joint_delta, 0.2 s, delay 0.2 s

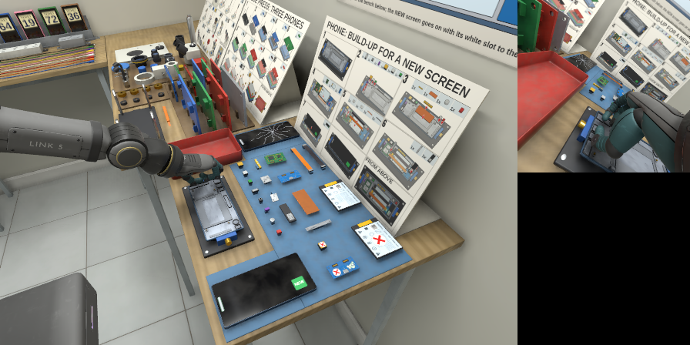R joints 77 -52 112 114 63 15 12, 439 313 29, 12 20 -97, 99 -11 9, 4, tips 15 27 91, 15 52 92, 5 36 62. Torso joints 477. Base. Camera 366 -216 508, 26 70 -66, 92 -39 -5

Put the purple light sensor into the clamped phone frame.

R499386409391383728604501t500500500i500500500m500500500 B500500500
